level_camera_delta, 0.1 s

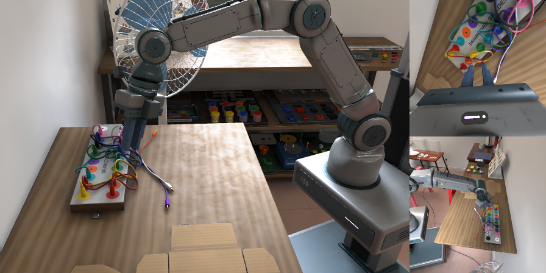R -156 446 731, -24 94 -24, 57 34 75, 19. Camera 545, 1 50 87, 100 -2 0

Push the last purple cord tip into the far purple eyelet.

R539505464471532464500
